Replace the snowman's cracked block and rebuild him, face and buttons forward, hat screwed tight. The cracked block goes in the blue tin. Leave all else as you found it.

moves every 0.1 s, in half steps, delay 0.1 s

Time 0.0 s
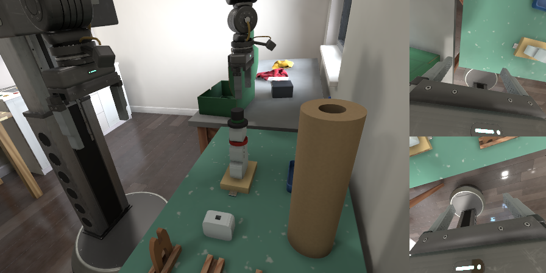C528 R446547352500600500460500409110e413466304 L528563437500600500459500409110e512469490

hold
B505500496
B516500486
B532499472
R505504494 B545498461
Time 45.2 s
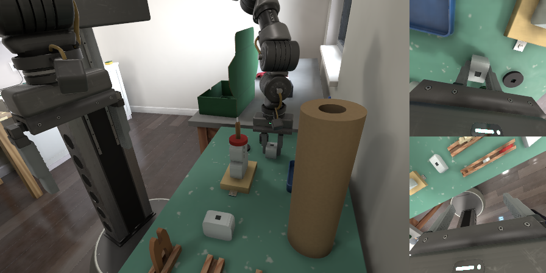C528 R454547322500600500441500419110e412466282 L544605404500600500408500539032e542491447

hold
L500500500500500500517
hold
hold
hold
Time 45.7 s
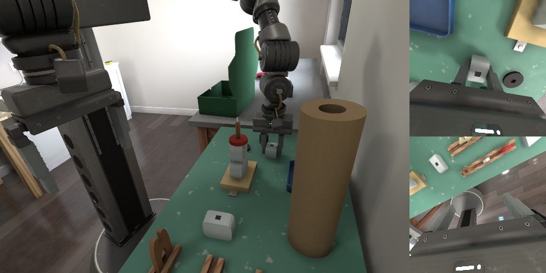C528 R454547322500600500441500419110e412466282 L544605404500600500408500539044e542491446

L498498501
L498488501
L500472500
L499448498
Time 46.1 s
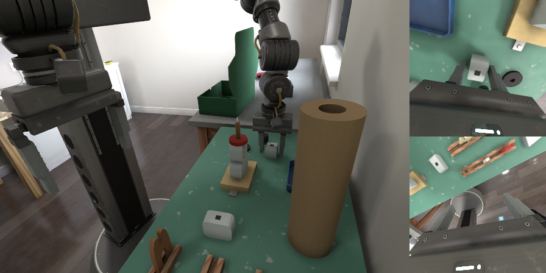C528 R454547322500600500441500419110e412466282 L544604404500600500408500539049e542490447

L494426495
L485410487e522436506
L473406478500500500518e517434492
L460410468
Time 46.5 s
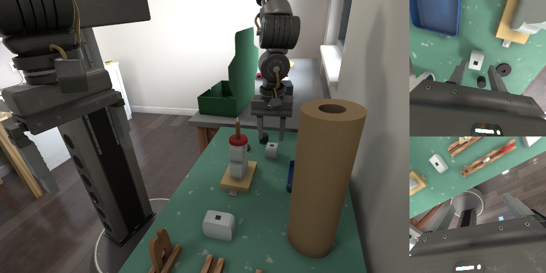C528 R454547322500600500441500419110e412466282 L542588402500600500408501539049e546481449

L448418459
L439430451
L433440446
L430448443
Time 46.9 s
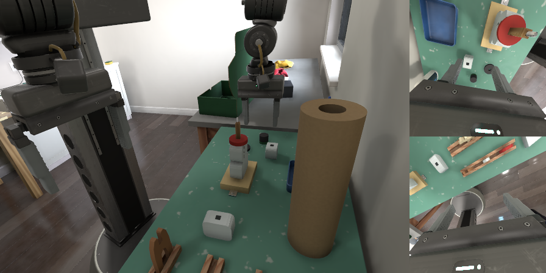C528 R454547322500600500441500419110e412466282 L531572393501600500408501539067e547471444

L431456444e472476435
L439480451e471486439
L453510466e473512455
L470540478e478534472
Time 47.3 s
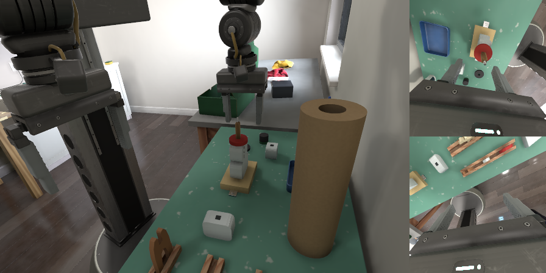C528 R454547322500600500441500419110e412466282 L519565384500600500408501539067e542466432

L486554488e482544484
L496552498e487536490
L500534500
L500518500
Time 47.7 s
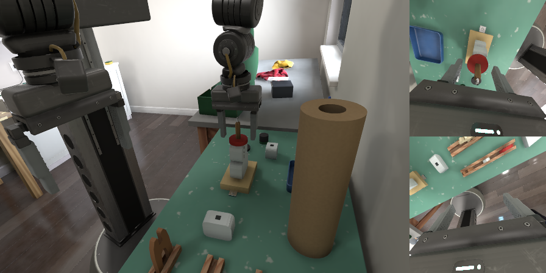C528 R454547322500600500441500419110e412466282 L515574380500600500408500539067e538473427

hold
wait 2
L501500502500500500460
L500500500500500500460
L500500500500500500460
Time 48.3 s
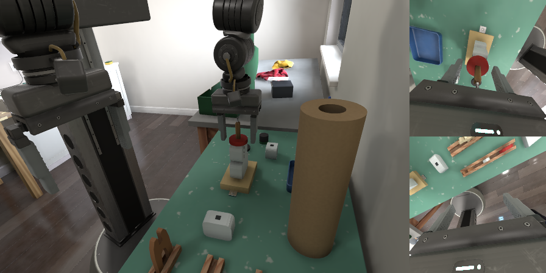C528 R454547322500600500441500419110e412466282 L515576380500600500408500539067e537475427

L500500500500500500460
L500500500500500500460
L500500500500500500490
L500498500500500500490
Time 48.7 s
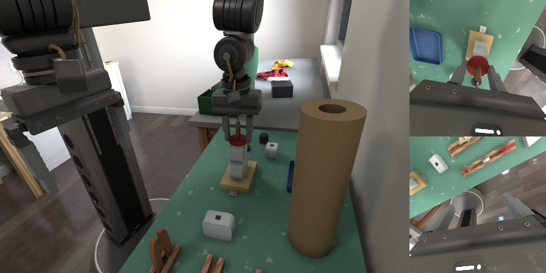C528 R454547322500600500441500419110e412466282 L515576380500600500408500539046e537475427

L500486500500500500490
L500468500
L500440500
L498420501
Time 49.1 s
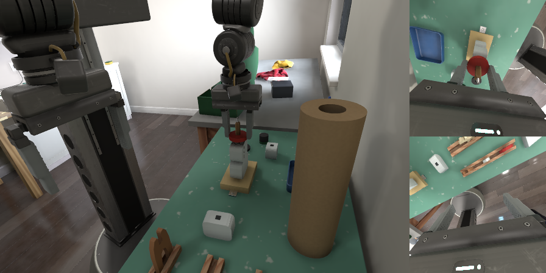C528 R454547322500600500441500419110e412466282 L515572380500600500408500539046e538473427

L498406501
L498408504
L495428514e510444510
L490458526
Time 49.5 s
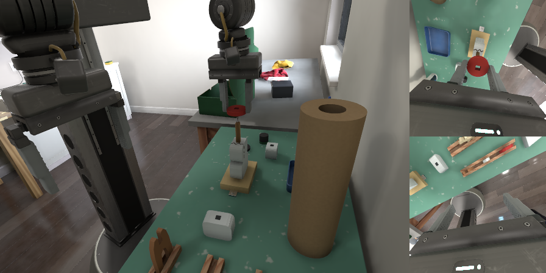C528 R454547322500600500441500419110e412466282 L515554381500600499408501539046e541461429

L483502544
L479542557
L476572567
L476584570
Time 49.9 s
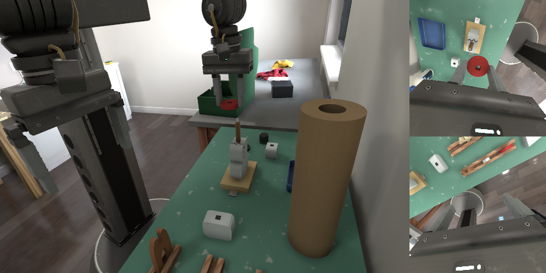C528 R453547322500600500441500419110e412466282 L511556390500600500408500539046e543460433

L473592569
L473596566e501574530
L476600557
L483604546
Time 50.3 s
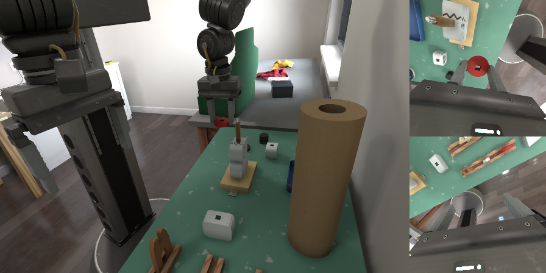C528 R454547322500600500441500419110e412466282 L506575404500600500408500539046e544475440

L487612535
L491608525
L494588512e477558510
L498568504e481540502
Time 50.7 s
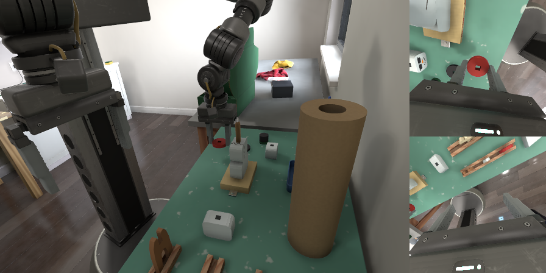C528 R454547322500600500441500419110e412466282 L504595410500600500408500539046e541492445

L500544500
L498530501
L502514499
hold
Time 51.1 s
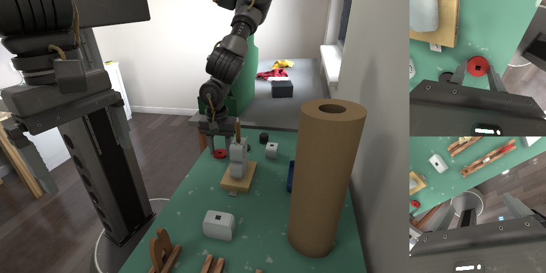C528 R454547322500600500441500419110e412466282 L503606411500600500408500539046e538498446

hold
hold
L500500500500500500517
hold
hold
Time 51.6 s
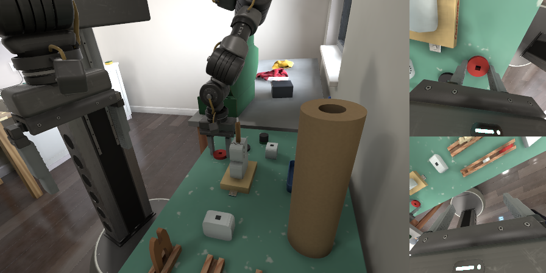C528 R454547322500600500441500419110e412466282 L503606411500600500408500539046e538499446

hold
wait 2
L498492501
L498480501
L500456497
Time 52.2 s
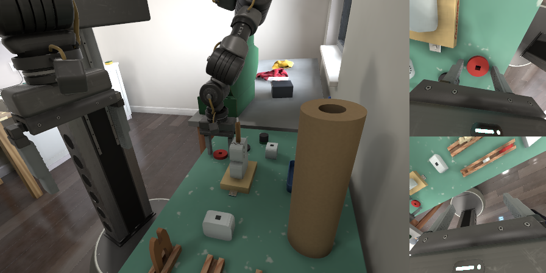C528 R454547322500600500441500419110e412466282 L503606411500600500408500539063e538499446

L502428496502504499500
L504406492504514499500
L505396486506524498500e516418462
L509392475509540495500
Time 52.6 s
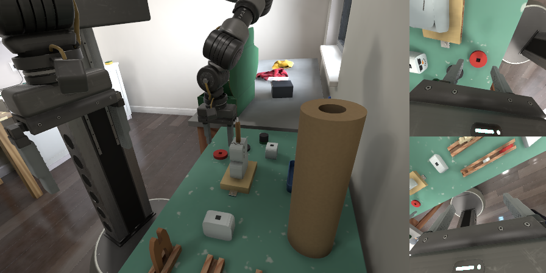C528 R454547322500600500441500419110e412466282 L504593410501600501409500542063e541490444

L513392465514558492500
L520396454517574486519
L523402444516586482500e459386402
L526404439513592477500e449378405
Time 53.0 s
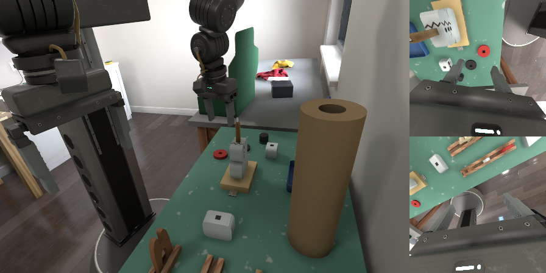C528 R454547322500600500441500419110e412466282 L506571403508599507432500573063e541471431

L526404436509594475500e449388428
L525412438506592475500e459408454
L525426440503584478500e468428472
L521456448500572480500e481456485
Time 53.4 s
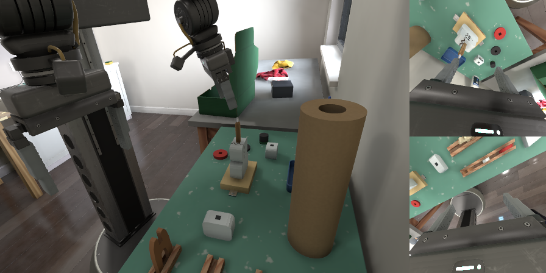C528 R453548322500600500441500419110e412466282 L511554392526596504483501599082e531448416

L515498458498558484500e489494489
L512542470499542488500
L506580482498524494500e505576496
L501604492499510498500e506604501
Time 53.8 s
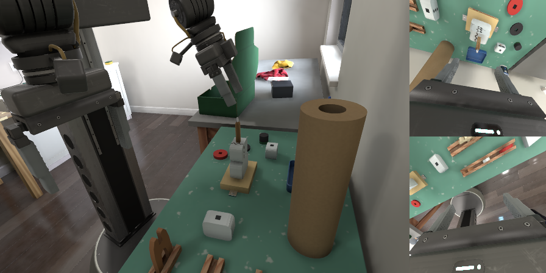C528 R454547322500600500441500419110e412466282 L515548382537592488531500595082e528446413

L502614499499504498500e501608502
L501608502e498602507
L497598502e504604522
L498576501e505586526
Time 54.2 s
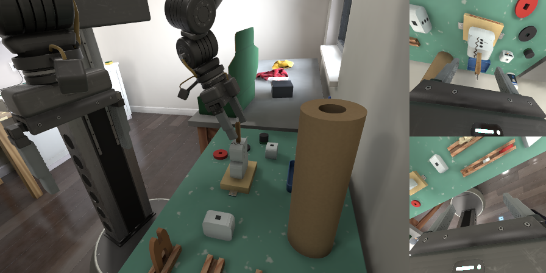C528 R454547322500600500441500419110e412466282 L516571380538591485539499592082e528466413

L500554503e499560518
L501530502
hold
hold
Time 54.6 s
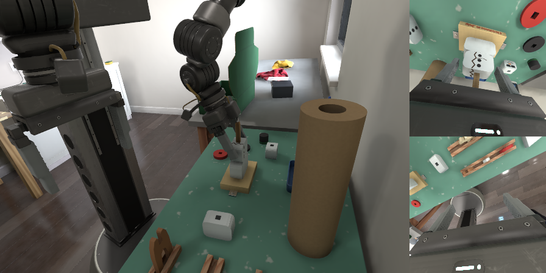C528 R454547322500600500441500419110e412466282 L515583380538591485539499592082e528480417

L498500501
hold
L500500500500500500460
L500500500500500500460
L500500500500500500460
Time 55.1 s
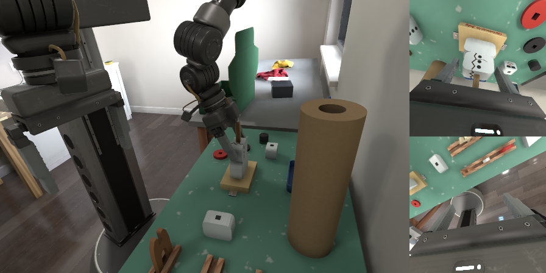C528 R454547322500600500441500419110e412466282 L515584380538591484539500592082e528480417

L498500501500500500460
L500500500500500500490
L500500500500500500490
L500492500500500500490
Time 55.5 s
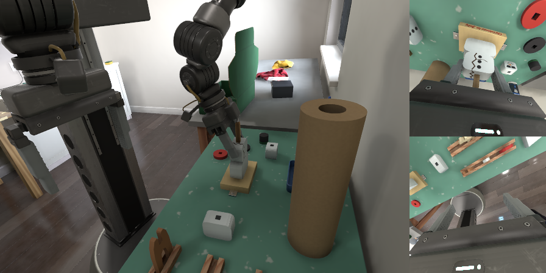C528 R454547322500600500441500419110e412466282 L515584380538591484539500592061e528480417

L498478501
L500454500
L500430500
L498410501
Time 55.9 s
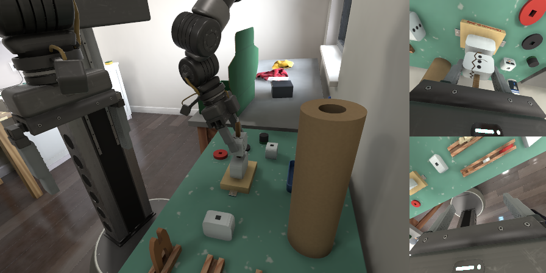C528 R454548322500600500441500419110e412466282 L515579380538591484539500592061e529477417

L498404501e512416493
L500402500e501396484
L500400500501498502500e497394490
L502406499501500502500e497398500
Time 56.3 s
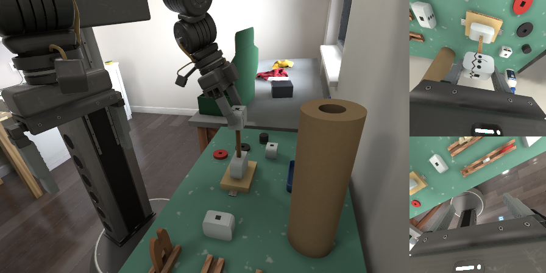C528 R454547322500600500441500419110e412466282 L515558380538591484539500592061e531460415

L507418499500502500500e498412507
L522444496500508500500
L539484492500514500500
L562522485500520500500
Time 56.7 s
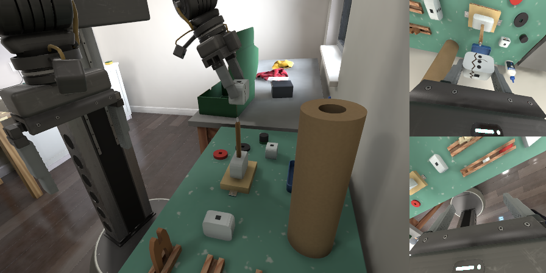C528 R453547322500600500441500419110e412466282 L518543380537591483542500591061e531443417

L579550481500526500500
L590564478498530501500
L594570478498532501500
Re500498500 L592570479497532500500e536568563
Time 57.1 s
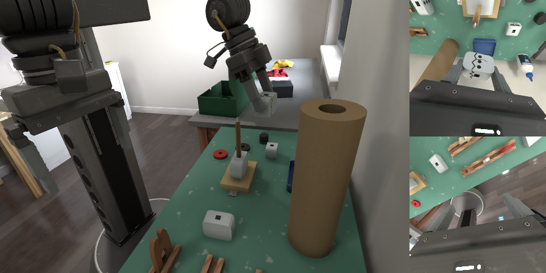C528 R454547322500600500441500419110e412466282 L534554375533592477558500581061e540450428

L588574480499532498500e524572550
L579582481499530498500e514576537
L571594483499526498500e502588526
L553602487497518500500e493596521
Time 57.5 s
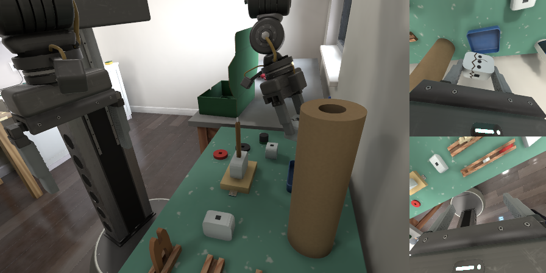C528 R454547322500600500441500419110e412466282 L551569371527592470574500567061e545464438

L535604493497512500500
L519588498499508498500
L506562498
L499536498
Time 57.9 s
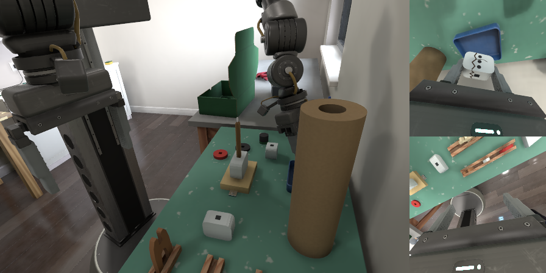C528 R454547322500600500441500419110e412466282 L558589370525591468579500561061e542481439

hold
hold
hold
hold
